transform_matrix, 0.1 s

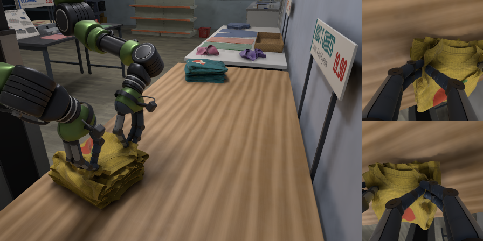R 502 -73 120, 5 13 -99, 5 -99 -13, 0, tips 0 -4 145, 12 3 146, -12 6 147. L 496 66 108, 4 -19 -98, -6 -98 19, 0, tips 0 13 146, 12 -5 148, -12 -5 147. Base. Camera 965 -415 504, -47 76 -45, 85 53 0
right matrix: 0.998 0.046 0.052 0.502 0.039 -0.990 0.132 -0.073 0.058 -0.130 -0.990 0.120; gripper: 0.000; thumb: 0.000 -0.004 0.145; index: 0.012 0.003 0.146; middle: -0.012 0.006 0.147
left matrix: 0.997 -0.058 0.045 0.496 -0.048 -0.980 -0.194 0.066 0.055 0.191 -0.980 0.108; gripper: 0.000; thumb: 0.000 0.013 0.146; index: 0.012 -0.005 0.148; middle: -0.012 -0.005 0.147
base: 0.000 0.000 0.000

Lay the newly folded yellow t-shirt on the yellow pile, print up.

right matrix: 0.998 0.035 0.052 0.504 0.027 -0.989 0.144 -0.076 0.056 -0.142 -0.988 0.110; thumb: 0.000 0.027 0.123; index: 0.012 -0.021 0.131; middle: -0.012 -0.021 0.131
left matrix: 0.997 -0.058 0.048 0.496 -0.047 -0.978 -0.201 0.065 0.059 0.198 -0.978 0.102; thumb: 0.000 -0.023 0.123; index: 0.012 0.024 0.130; middle: -0.012 0.021 0.131
